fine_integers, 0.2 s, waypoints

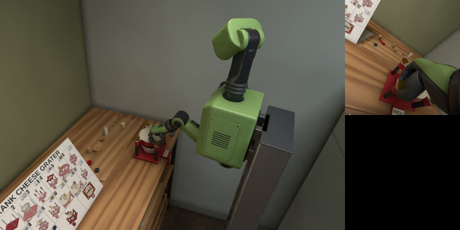R 388 -182 997, 3 -5 -100, 100 -3 3, 23, tips 16 29 123, 23 67 124, 6 69 124, -10 41 63. Base. Camera -25 720 1849, 30 -78 -56, -91 -41 9
38810,-18153,99738,22084,21495,-192,2341,1610,2942,12285,2292,6676,12420,605,6891,12377,-990,4066,6313,0,0,0

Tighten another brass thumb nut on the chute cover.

38945,-18088,99754,20283,22318,-906,3954,1494,1793,12491,2400,7299,12560,607,7330,12515,-991,3972,6651,2,0,0
